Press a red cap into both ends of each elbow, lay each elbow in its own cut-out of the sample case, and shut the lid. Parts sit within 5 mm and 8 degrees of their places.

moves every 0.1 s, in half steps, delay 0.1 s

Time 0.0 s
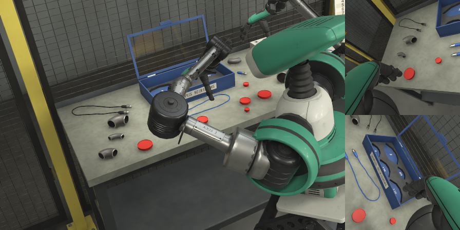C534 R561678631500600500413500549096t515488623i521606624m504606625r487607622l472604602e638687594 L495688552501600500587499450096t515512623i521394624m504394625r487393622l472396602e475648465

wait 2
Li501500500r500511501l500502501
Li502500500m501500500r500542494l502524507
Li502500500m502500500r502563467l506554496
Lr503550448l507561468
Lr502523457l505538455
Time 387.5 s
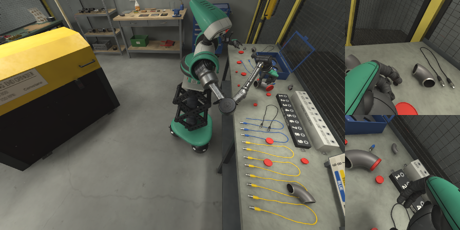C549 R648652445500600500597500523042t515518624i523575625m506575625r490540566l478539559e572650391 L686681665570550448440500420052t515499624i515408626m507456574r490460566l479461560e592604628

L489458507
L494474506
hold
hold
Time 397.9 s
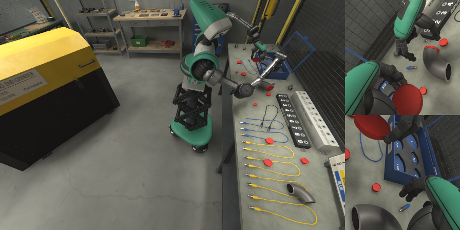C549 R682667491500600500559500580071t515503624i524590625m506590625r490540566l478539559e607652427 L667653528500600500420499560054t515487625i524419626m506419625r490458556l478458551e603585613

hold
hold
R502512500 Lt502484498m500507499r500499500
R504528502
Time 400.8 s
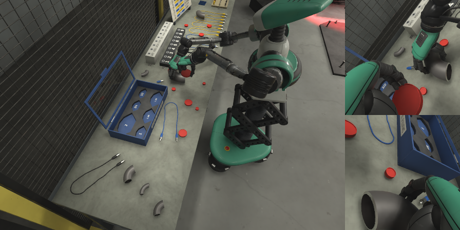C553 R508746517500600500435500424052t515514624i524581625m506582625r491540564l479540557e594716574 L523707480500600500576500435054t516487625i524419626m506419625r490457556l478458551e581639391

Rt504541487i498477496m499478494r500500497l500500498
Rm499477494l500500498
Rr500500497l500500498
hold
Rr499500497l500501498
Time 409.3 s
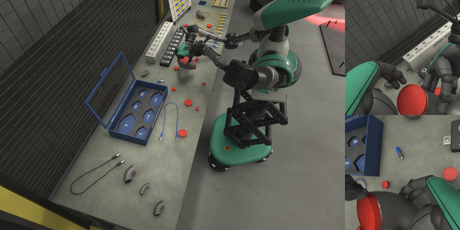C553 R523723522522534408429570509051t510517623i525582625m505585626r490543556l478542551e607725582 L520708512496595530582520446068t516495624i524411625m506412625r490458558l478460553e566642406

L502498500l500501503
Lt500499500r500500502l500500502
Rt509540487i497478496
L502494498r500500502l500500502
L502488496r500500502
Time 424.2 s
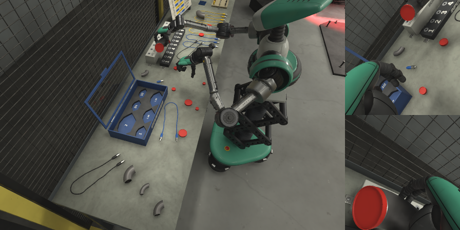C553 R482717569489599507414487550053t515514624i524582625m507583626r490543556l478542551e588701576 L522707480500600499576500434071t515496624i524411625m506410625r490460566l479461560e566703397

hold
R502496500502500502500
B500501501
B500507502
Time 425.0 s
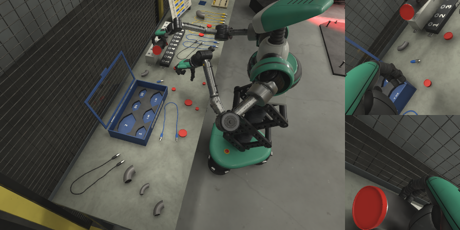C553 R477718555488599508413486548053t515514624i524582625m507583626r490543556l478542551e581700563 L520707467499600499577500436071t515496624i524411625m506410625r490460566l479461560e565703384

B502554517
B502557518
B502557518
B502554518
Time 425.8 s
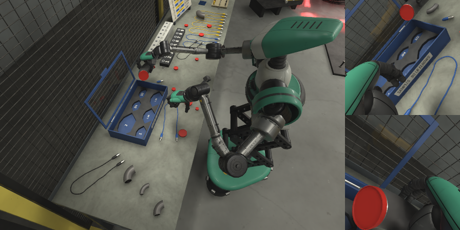C553 R460717497488599508409486539053t515514624i524582625m507583626r490543556l478542551e563700516 L511707413500600500583500444071t515496624i524411625m506410625r490460566l479461560e564703336

B501510503
L504498508 B502509503
B503519506
B505533510
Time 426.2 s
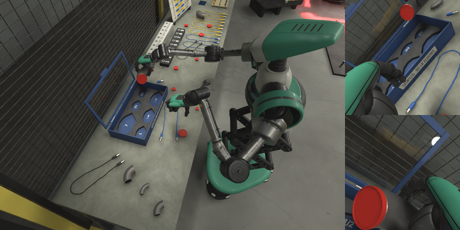C553 R458718493488599507409486539053t515514624i524582625m507583626r490543556l478542551e562700512 L510707410500600499583500445071t515496624i524411625m506410625r490460566l479461560e564703333

B507544514
B509553517
B509558519
B509559519
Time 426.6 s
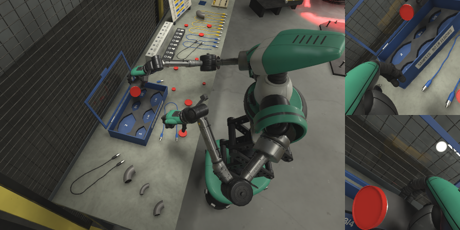C553 R449717464487599506407486534053t515514624i524582625m507583626r490543556l478542551e553700492 L505707384500600500586500449071t515496624i524411625m506410625r490460566l479461560e562703313

B509558518
B509554517
B508546515
B506536512
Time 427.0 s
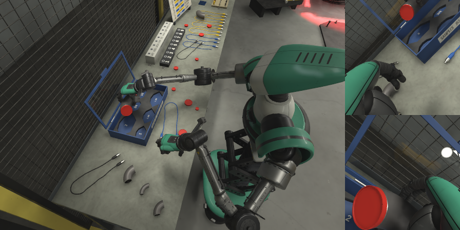C553 R441717431487599506405486529053t515514624i524582625m507583626r490543556l478542551e543700464 L501707354500600500588500453071t515496624i524411625m506410625r490460566l479461560e562703285

B504523507
B502510503
hold
hold
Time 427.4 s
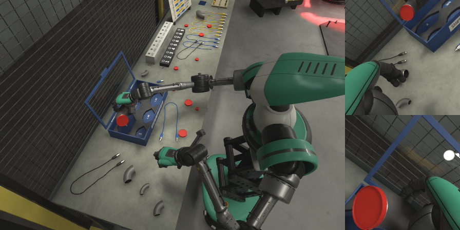C553 R439717420487599506405486528053t515514624i524582625m507583626r490543556l478542551e539700452 L500707344500600500589500455071t515496624i524411625m506410625r490460566l479461560e562703273

hold
R502494494500500500500
hold
hold
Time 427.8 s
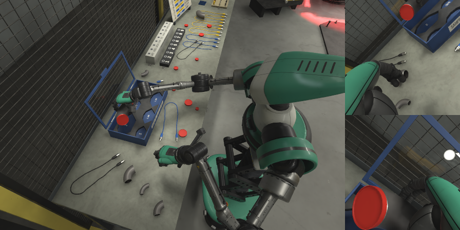C553 R439718420487599506405486528053t515514624i524582625m507583626r490543556l478542551e539700452 L500707344500600500589500455071t515496624i524411625m506410625r490460566l479461560e562703273

hold
R502498502502500508500
R502502500506500518500
R500512500510500532500
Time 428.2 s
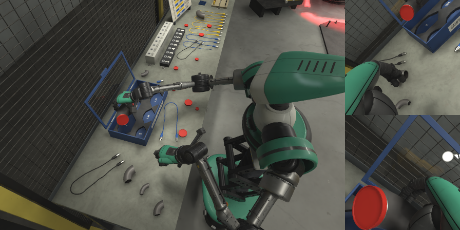C553 R438718421483598507406482528053t515514624i524582625m507583626r490543556l478542551e539701452 L500707344500600500589500455071t515496624i524411625m506410625r490460566l479461560e562703273

R500520502514502542500
R502534504514502544500
R500544502514500542500
R500556498510500530500
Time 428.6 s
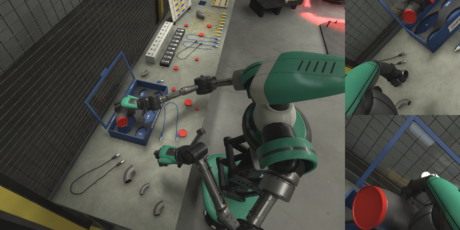C553 R437726422452586518417449524053t515514624i524582625m507582626r490543556l478542551e547713459 L500707344500600500589500455071t515496624i524411625m506410625r490460566l479461560e562703273

R502558498506500516500
R504546498
R504530500500500502500e506508502
R502510500e500500502
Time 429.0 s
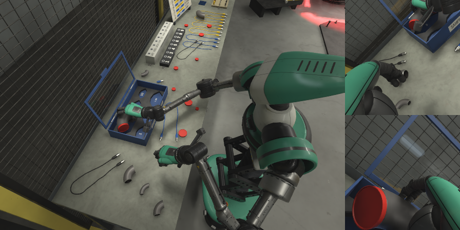C553 R436736422446582520421443523053t515514624i524582625m507582626r490543556l478542551e549718459 L500707344500600500589500455071t515496624i524411625m506410625r490460566l479461560e562703273

Re500498502
hold
hold
hold
hold
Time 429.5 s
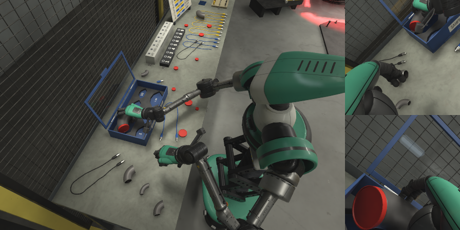C553 R436737422446582520421443523053t515514624i524582625m507582626r490543556l478542551e550718459 L500707344500600500589500455071t515496624i524411625m506410625r490460566l479461560e562703273

hold
R504492498
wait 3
R502498500
R502504500
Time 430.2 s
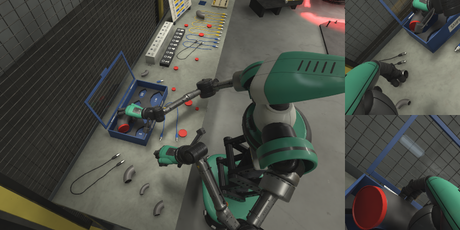C553 R436737422446582520421443523053t515514624i524582625m507582626r490543556l478542551e550718459 L500707344500600500589500455071t515496624i524411625m506410625r490460566l479461560e562703273

R500512500500498502500
R500518498
R502520500
R502516498
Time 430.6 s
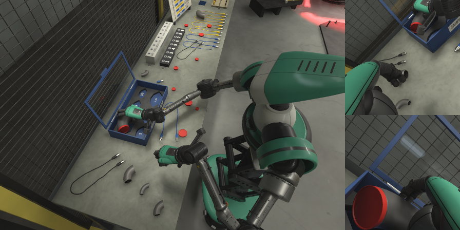C553 R436740422446582520421442522053t515514624i524582625m507582626r490543556l478542551e550719459 L500707344500600500589500455071t515496624i524411625m506410625r490460566l479461560e562703273

R502508500
R504506500t505539488m499480494
hold
R502496500
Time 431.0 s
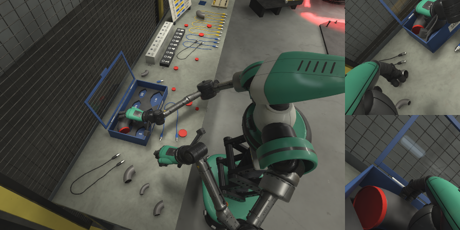C553 R436744422446582520422442522053t515514624i524582625m506582626r490543556l478542551e551720458 L500707344500600500589500455071t515496624i524411625m506410625r490460566l479461560e562703273

hold
hold
R502498500t501521496i499491499m500490498
Rt499500500i500499500m500499500
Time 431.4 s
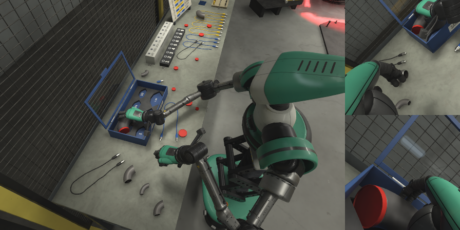C553 R436744422445581519422442522053t516514624i524582625m506582625r490543556l478542551e551720458 L500707344500600500589500455071t515496624i524411625m506410625r490460566l479461560e562703273

Rt500499500i500501500m500501500
Rt500499500i500502500m500502500
R502498500t501500500i500503500m500503500
Rt500499500i500503500m500503500
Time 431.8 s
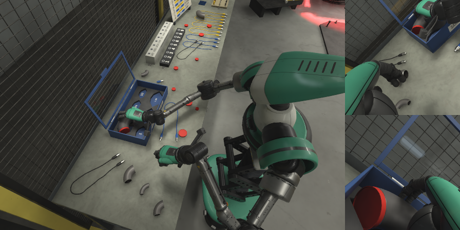C553 R436743422445581520422442522059t516510624i524584625m506584625r490543556l478542551e551720458 L500707344500600500589500455071t515496624i524411625m506410625r490460566l479461560e562703273

Rt500493499i500506500m500506500r500498504l500499503
Rt499494500i500504500m500504500
Rt499497500i500501500m500501500r500498507l501498506
Rt499499500i500498500m500498500l500499503
Rt499500500r500500504
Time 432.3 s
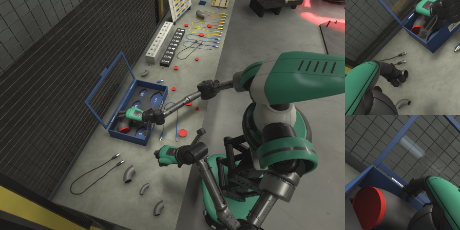C553 R436743422445581520422442522068t516506624i524589625m506589625r490541560l478540554e551720458 L500707344500600500589500455071t515496624i524411625m506410625r490460566l479461560e562703273

Rr500500502l500500502
R500498500r500500502
hold
R502494500r500500501l500500502
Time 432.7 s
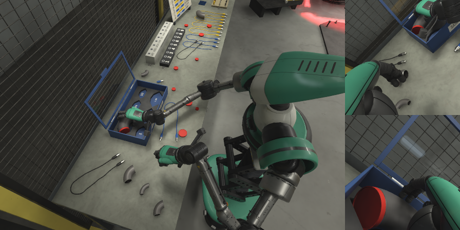C553 R436743422445582520422442522066t515507624i524587625m506587625r490541565l478540558e551720458 L500707344500600500589500455071t515496624i524411625m506410625r490460566l479461560e562703273

R506488500
R512480498l501500501
R520472494
R522460492
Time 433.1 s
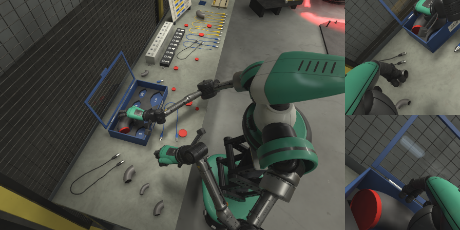C553 R438740421445581520422442522066t515506624i524587625m506587625r490541566l479540559e551720459 L500707344500600500589500455071t515496624i524411625m506410625r490460566l479461560e562703273

R520446496e496486518
R522434510500496498500
R526430530500492494500
R536442558502486490500
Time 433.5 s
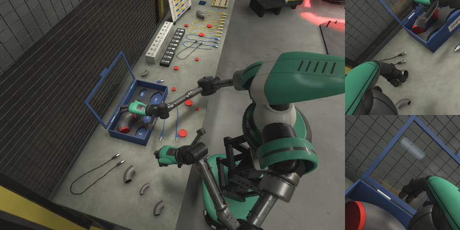C553 R443727423446582518420443520066t515506624i524587625m506587625r490541566l479540559e552717466 L500707344500600500589500455071t515496624i524411625m506410625r490460566l479461560e562703273

R548462584502480486500
R556482600502478484500e562470608
R560494604502476482500e574460610
R562500606502474482500e584450604
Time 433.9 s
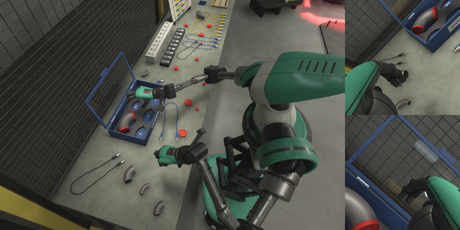C553 R455722442453588512412452506066t515506624i524587625m506587625r490541566l479540559e564711488 L500707344500600500589500455071t515496624i524411625m506410625r490460566l479461560e562703273

R564500606502474482500
R564498606502474482500
R562500606502474480500
R560500608502474480500
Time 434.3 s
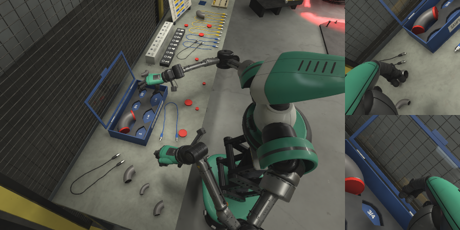C553 R469722464463593506407464488066t515506624i524587625m506587625r490541566l479540559e583697505 L500707344500600500589500455071t515496624i524411625m506410625r490460566l479461560e562703273

R560500608502474482500
R562500610502476482500
R562500610502476482500
R560498610502476482500
